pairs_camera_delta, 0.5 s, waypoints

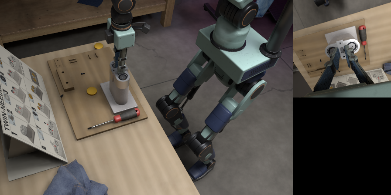R -96 -114 1206, -9 64 77, 41 72 -55, 18. Camera 1851, 9 -63 -77

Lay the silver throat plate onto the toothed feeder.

position x=+0 y=+0 z=+0 grip=+15
